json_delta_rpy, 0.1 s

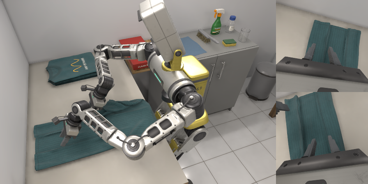R 465 -82 883, 55 0 -84, 0 -100 0, 40. L 610 51 887, 56 0 -83, 0 -100 0, 42. Base. Camera 472 742 1748, -24 -69 -68, -94 33 -1

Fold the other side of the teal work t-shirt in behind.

{"right": {"position": {"x": 12.7, "y": -16.2, "z": 4.4}, "rotation": {"roll": 0.1, "pitch": 0.0, "yaw": 0.1}, "grip": 0.37}, "left": {"position": {"x": -18.8, "y": 2.7, "z": 4.4}}}
